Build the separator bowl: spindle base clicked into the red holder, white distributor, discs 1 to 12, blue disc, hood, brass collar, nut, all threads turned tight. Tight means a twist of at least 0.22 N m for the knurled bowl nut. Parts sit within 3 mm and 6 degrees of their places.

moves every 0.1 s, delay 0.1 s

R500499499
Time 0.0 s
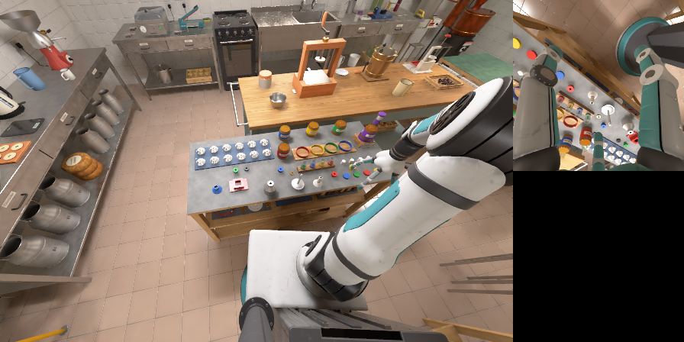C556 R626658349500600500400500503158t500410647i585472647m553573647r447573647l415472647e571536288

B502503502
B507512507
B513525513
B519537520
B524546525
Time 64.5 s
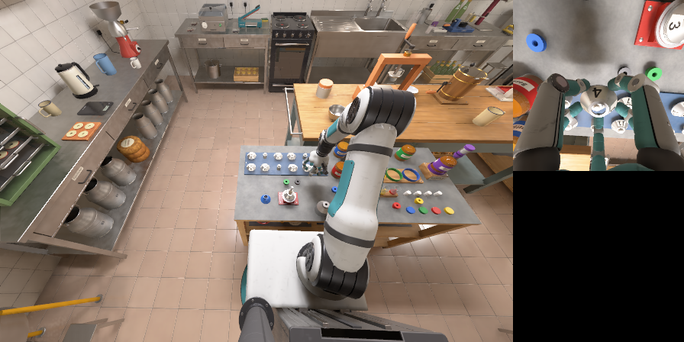C556 R579702386500600501434499575056t500465647i535489646m521530646r479529647l466489647e564560326

R461480464499491500500
R460482463499490501500
R460484463500490501500
R460489463500491500500
R462494465500491500500
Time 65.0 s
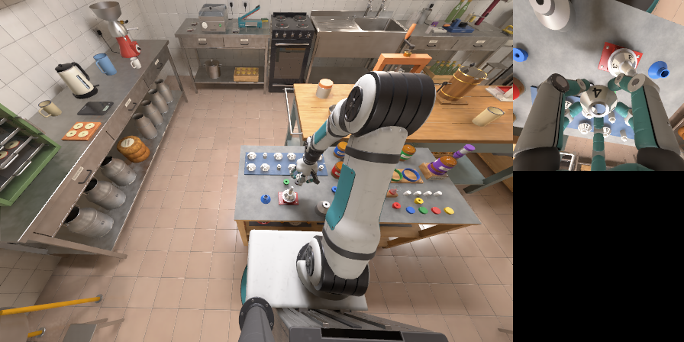C556 R557693367500600501422500562056t500465647i535489646m521530646r479529647l466489647e553545313

R471498473499493501500
R482500483499495501500i497502499m498495498
R492500491
hold
hold
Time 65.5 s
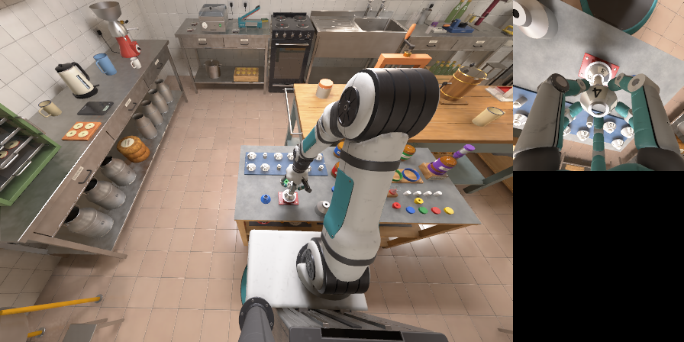C556 R546692357500600500416500555056t500465647i535489646m522529646r479529647l466489647e547541307

hold
hold
hold
R502499499
hold
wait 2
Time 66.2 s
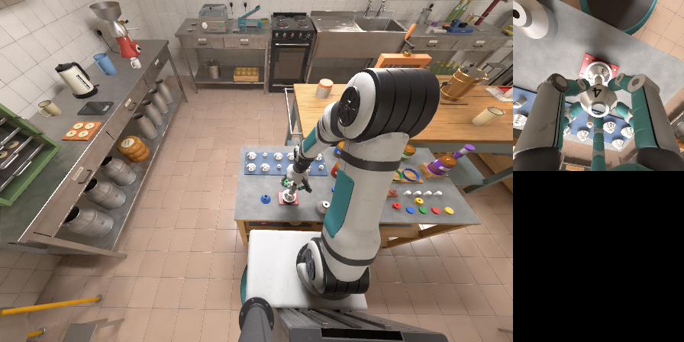C556 R546692357500600500416500555056t500465647i535489646m522529646r479529647l466489647e547541307

R501506499
R501514499
R501524500m498496499l504501498
R501532500
R501532499
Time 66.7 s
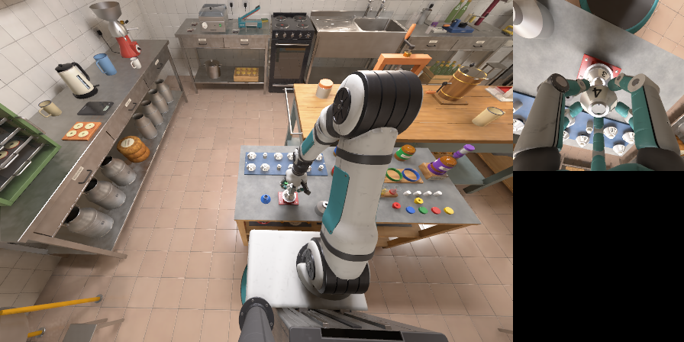C556 R546700358500600500416500555056t500465647i535489646m522529646r479529647l466489646e547544312

R501527498
R501525499
R500527499t500503498i497501499m498497499r502496498l503501499
R500523499t500501500i499500500m499499500r501499500l501500500
R501516499t500499500i501500500m500501500r500501500l499500500
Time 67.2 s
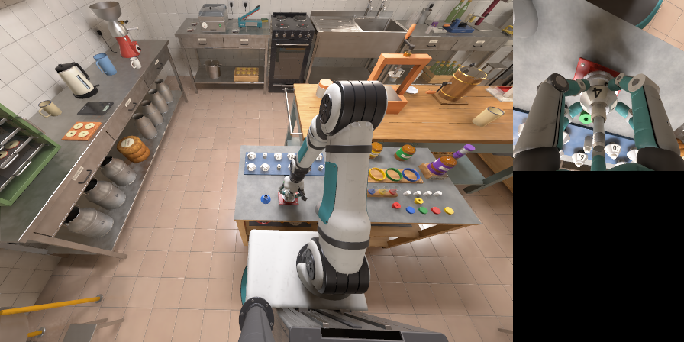C556 R546715357500600500416500555056t500464646i535489646m522530646r479529646l466489646e547555324

R501508499m501501500
Rt500499500i501500500r499501500l499500500
Rt500499500i501500500m501501500
Rt500497500i503499500m502502500r498502500l497499500
Rt500495500i504498500m503503500r497503500l496498500
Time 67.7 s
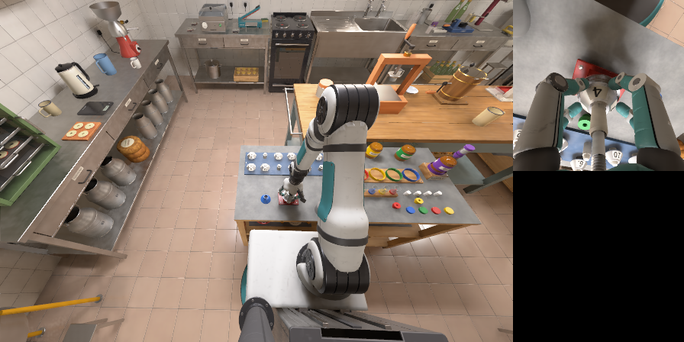C556 R546719357500600500416500555060t500463647i536489646m523531646r478531647l465489646e547558328

Ri503499500m502503500
Rm500501500
R501498499l499500500
R501491499l499500500
R501481499
R501465499
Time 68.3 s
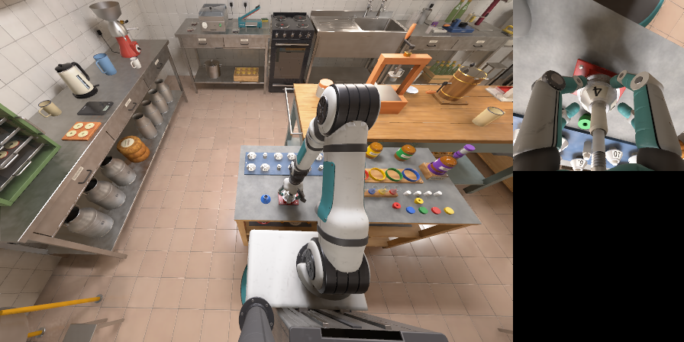C556 R546717357500600500416500555068t500458647i540487646m525534646r475534647l461487646e547557326

R500452500
R495448504
R489454511
R477474522
R466495533
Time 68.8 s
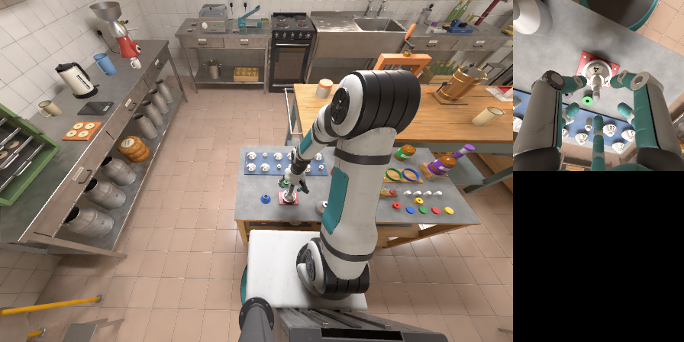C556 R544695360500600500416500555068t500458647i540487646m524534646r475534647l460487646e545543310

R460509538
R461514538
R462517536
R462518535
R462518536
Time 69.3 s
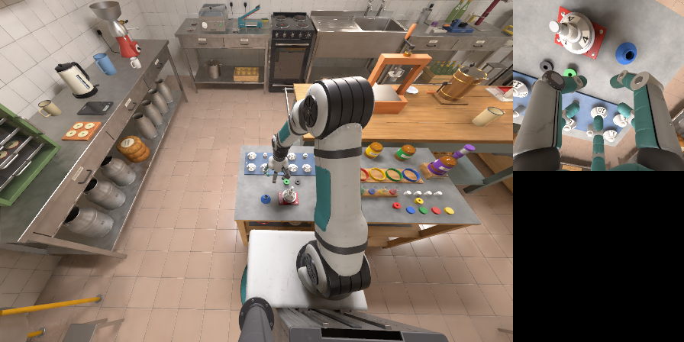C556 R524698379501600499416501555068t500458647i540487646m524534646r475534647l460487646e536553321

R463518536
R463518536
R463518536
R462518535
R465520533
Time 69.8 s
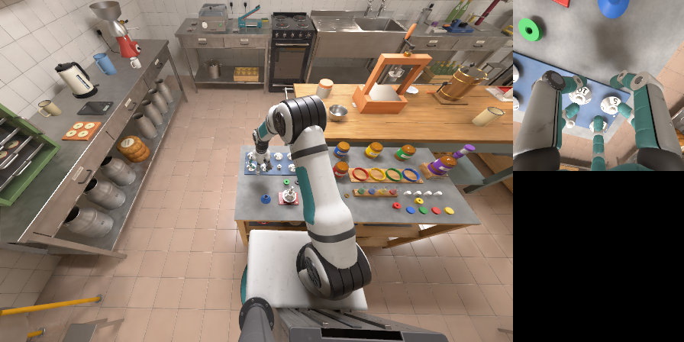C556 R504709398501600499416501555068t500458647i540487646m524534646r475534647l460487646e525570333

R474528525
R484535516
R493532507
R499522501
R502511499
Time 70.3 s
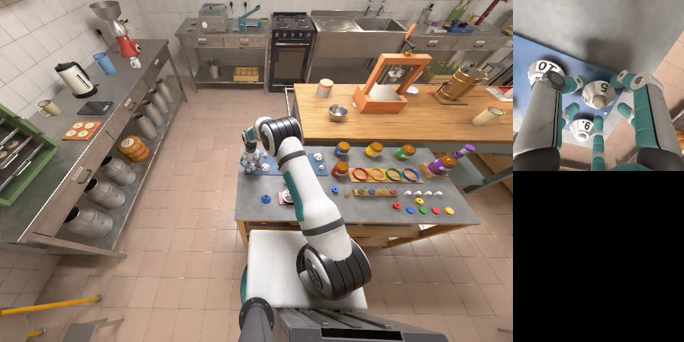C556 R491724410500600499416501555068t500458647i540487646m524534646r475534647l460487646e518591340

hold
R501499499
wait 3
Rt500504499i497501500m498498500r502497499l503501500
Rt500506499i496501500m497496500r503496499l504501500
Rt500505500r503496500l504501500
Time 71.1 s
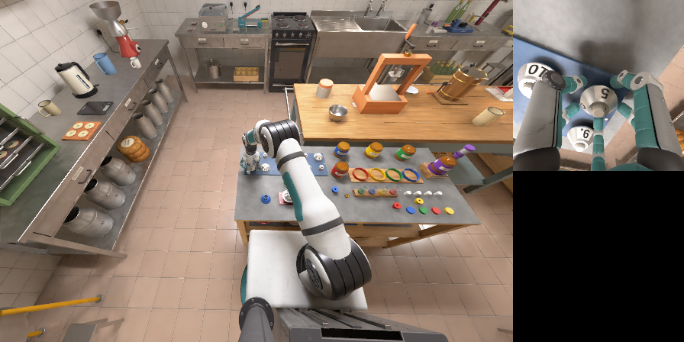C556 R491727410500600500416500555066t500459647i539487646m524533646r476533647l461487646e517593341

Rt500504500i496501500m498496500r502497500l504501500
Rt500501500i498501500
Rt500503499i496501499m497496499r503496499l504502499
R501494499
R501486499l503501499
R504474496
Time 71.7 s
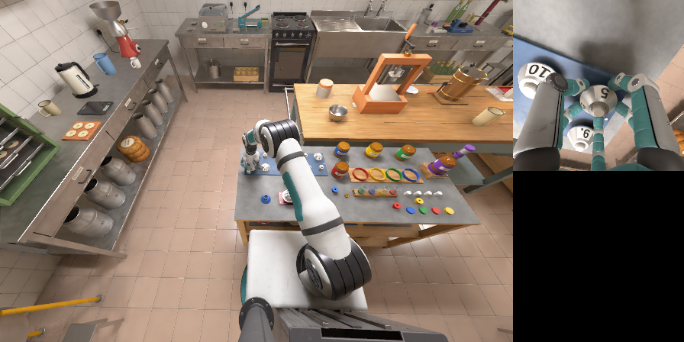C556 R491726410500600500416500555056t500464646i535489646m522529647r479529646l466489646e517593341

R509462491
R518459483
R529467472
R537476464
R539479462
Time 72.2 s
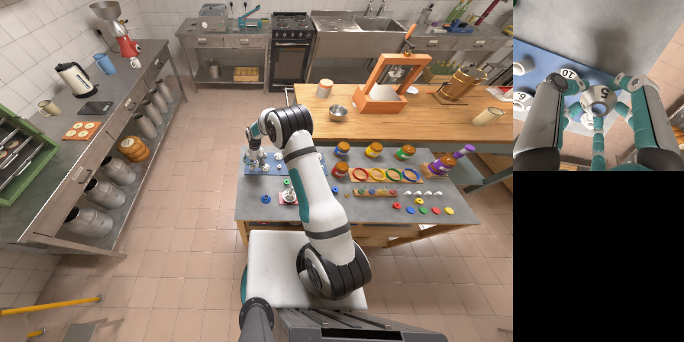C556 R498710403500600500416500555056t500464646i535489646m522529647r479529646l466489646e522575335

R539480462
R539480462
R539480462
R540480462
R540481462
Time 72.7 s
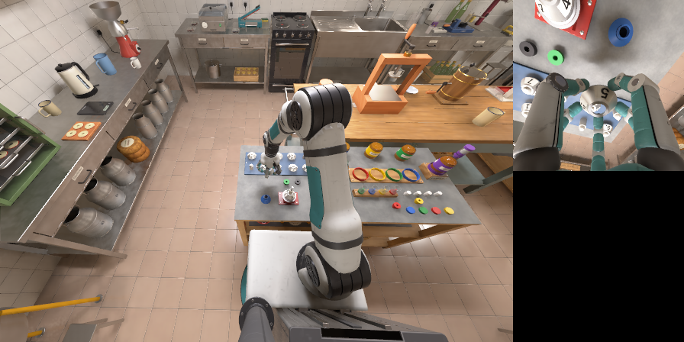C556 R519700384500600500416499555056t500464646i535489646m522529647r479529646l466489646e533555323

R540483462
R539487462
R539492462
R534496467
R525499476
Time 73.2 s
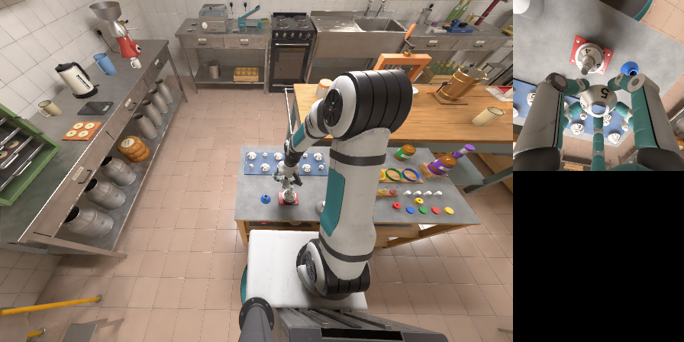C556 R539692364500600500416499555056t500464646i535489646m522529647r479529646l466489646e544543310

R514500486
R506500494
hold
hold
hold
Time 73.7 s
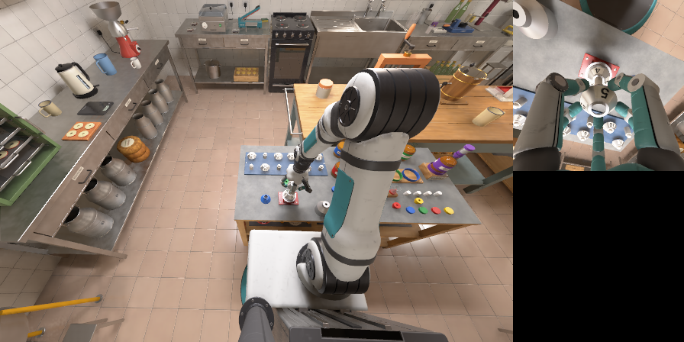C556 R546692357500600500416500555056t500464646i535489646m522529647r479529646l466489646e547541307

R501505499
R501512499
R501523500
R501531500m496497498l503500499
R501531500
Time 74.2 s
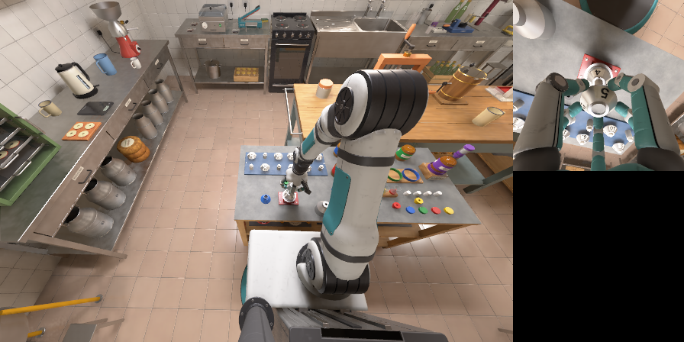C556 R546698358500600500416500555056t500464646i535489646m522529647r479529646l466489646e547544312

R501527499
R500525498
R500525498t500502499i498501499m498498499r502498499l502501499
R501521499t500501500i499500500m499499500r501499500l501500500
R501515499t500499500i501500500m500501500r500501500l499500500
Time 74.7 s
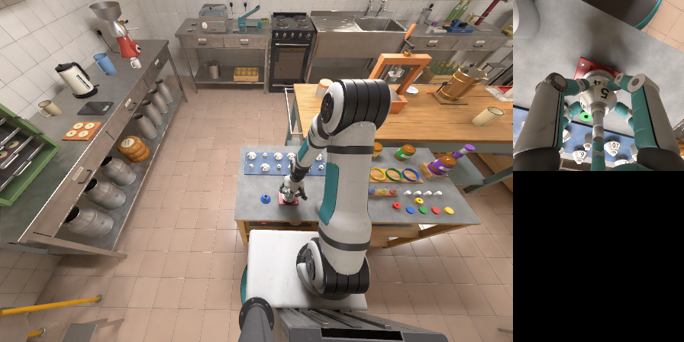C556 R546713357500600500416500555056t500464646i535489646m521529646r478529646l466488646e547554324

R501507500
R501502499t500499500i501500500m501501500r499501500
Rt500499500i501499500r499501500l499499500
Rt500497500i503499500m502502500r498502500l497499500
Rt500496500i503499500m502503500r498503500l496499500
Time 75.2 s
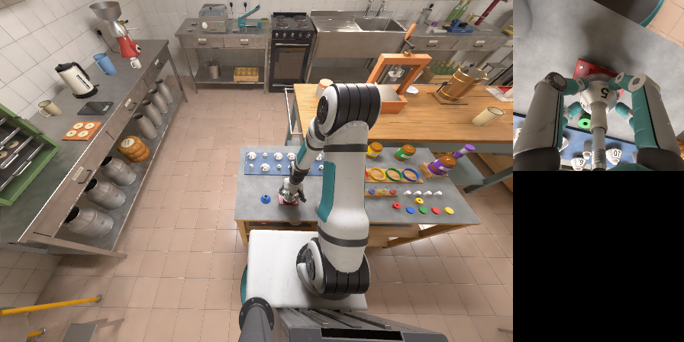C556 R546718357500600500416500555059t500462646i536488646m522531646r477530647l465488646e547558327

Ri503499500
R500498499m501502500r499502500
R500491499m501501500
R501480499l499500500
R501464499
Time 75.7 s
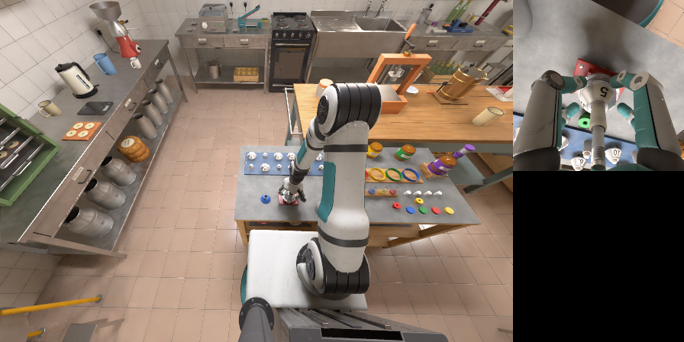C556 R546716357500600500416500555067t500458646i539487646m524534646r475533647l461487646e547557326

R501453501
R500450508
R498457519
R496477536
R494497549
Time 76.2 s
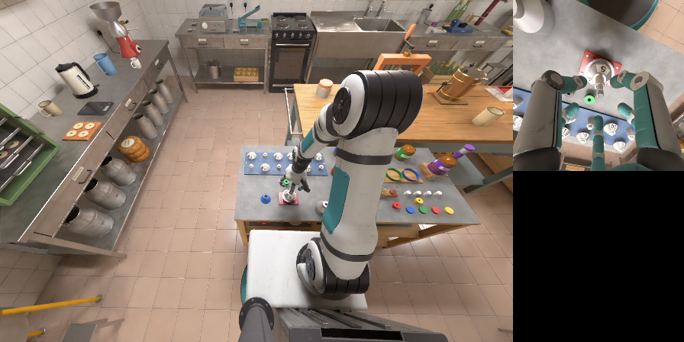C556 R546694362500600500416500555067t500458646i540487646m524534646r475534647l460487646e546544311

R494510554
R494515554
R494517553
R494517552
R494517552
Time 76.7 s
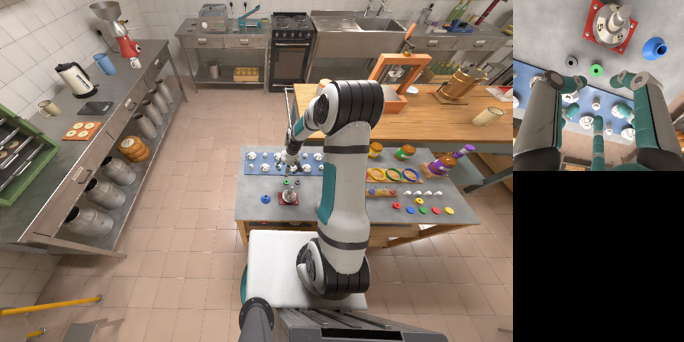C556 R542699389500600499416501555067t500458646i540487646m524534646r475534647l460487646e545556325

R494517553
R494517553
R494517552
R494517551
R494516548
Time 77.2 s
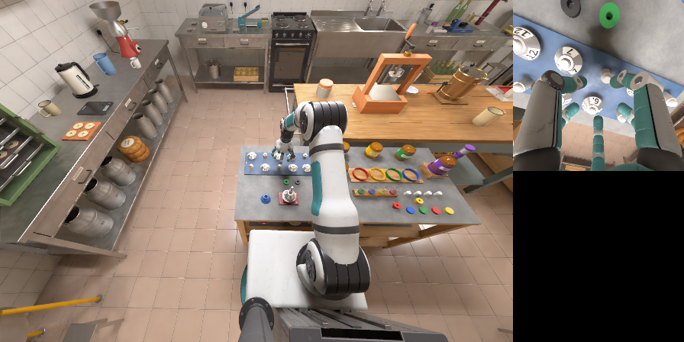C556 R538708417500600499416501555067t500458646i540487646m524534646r475534647l460487646e543579341

R496516533
R498514518
R500508506
hold
hold
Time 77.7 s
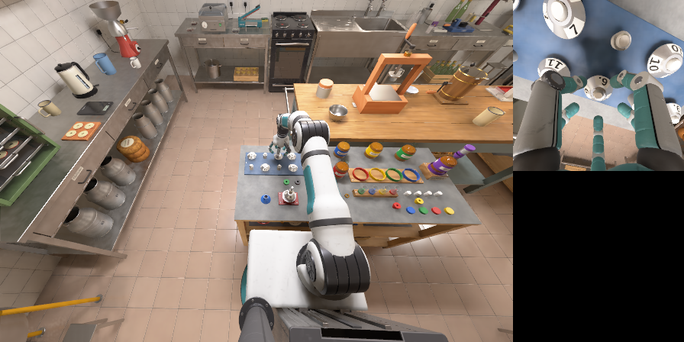C557 R536716432500600499416501555068t500458646i540487646m524534646r475534647l460487646e542598347

hold
R501503500
R501509500
R501517499
R500522499
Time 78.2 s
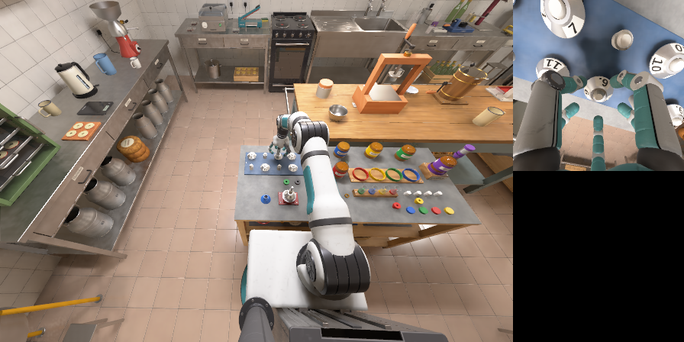C556 R536718433500600500416500555068t500458646i540487646m524534646r475534647l460487646e542600347

R500520498
R501512499
R501505499
hold
hold
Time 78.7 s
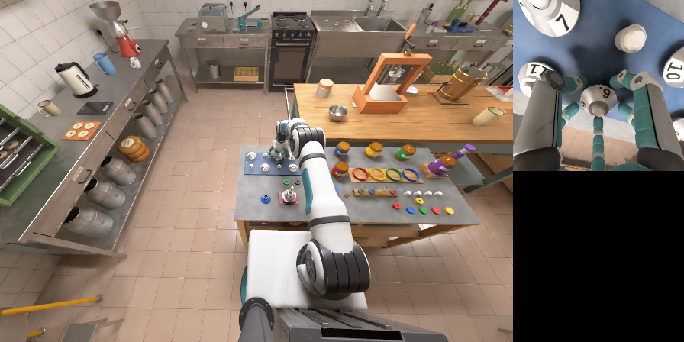C556 R536727433500600500416500555068t500458646i540487646m524534646r475534647l460487646e542606348

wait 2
Rt500501500i499500500m499499500r501499500l501501500
Rt500505500i496501500m497496500r503496500l504502500
hold
Rt500505500i496502500m497496500r503496500l504501500
Rt500501500i499501500m500499500r501500500l501500500
Rt500503499i496501499m497496499r504496498l504501499
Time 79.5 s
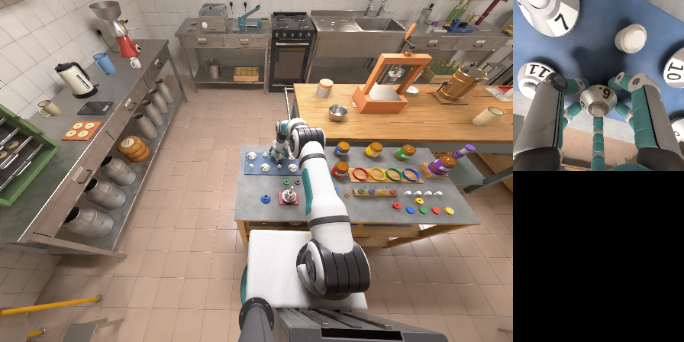C556 R536727433500600500416500555058t500463647i535488646m522530647r478530647l464489646e542606349

R501497499i496501499r504495498l505501499
R501490499t500504499m497496499
R501481498i496502499
R502467491l503502499
R503458482
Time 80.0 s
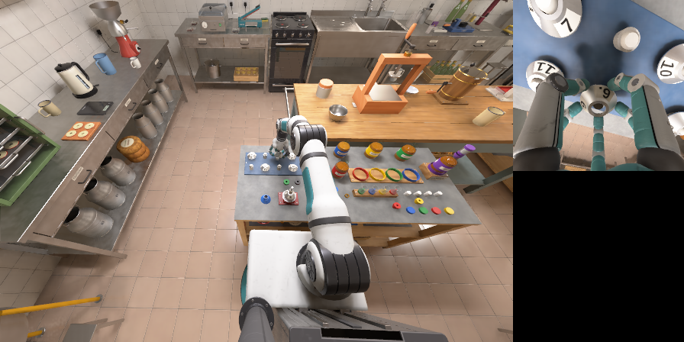C557 R536722432500600500416500555056t500464646i534489646m521529646r479529646l466489646e542603348

R505462468
R507474456
R508479449
R507480447
R507480446
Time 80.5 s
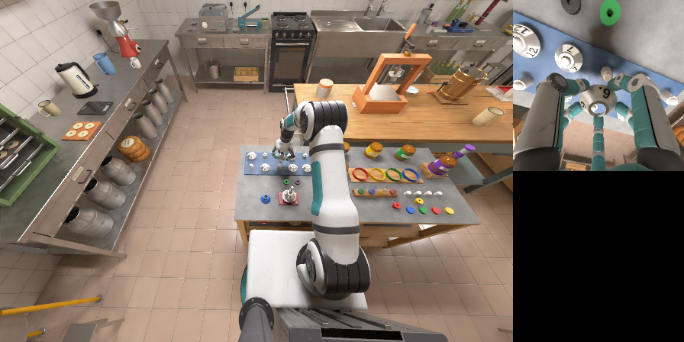C556 R539706412500600501416500555056t500464646i534489646m521529646r479529646l466489646e543576339

R508480446
R508480446
R508480446
R508482446
R508484445
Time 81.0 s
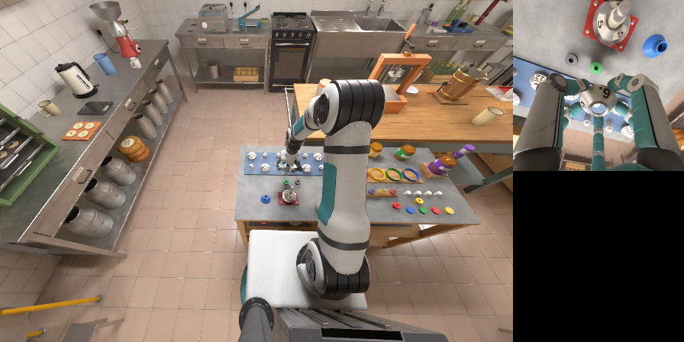C556 R543696384500600501416500555056t500464646i534489646m521529646r479529646l466489646e545554323

R508489445
R508494448m496496498r502495499l504500499
R506498459
R504499472
R503500486
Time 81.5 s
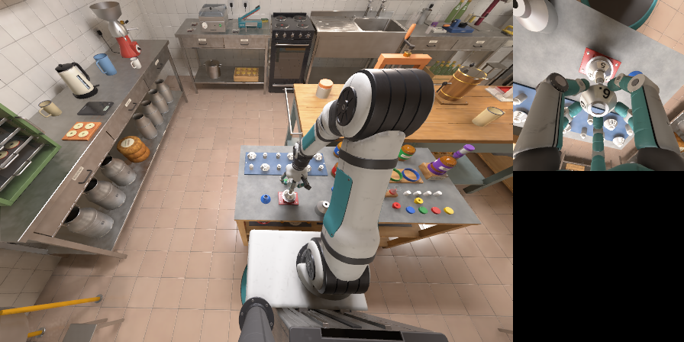C556 R546692360500600501416500555056t500464646i534489646m521529646r478529646l466488646e546542308

hold
hold
R500499499i497501499m498496499r503496499l504502499
R500500499
R501507499
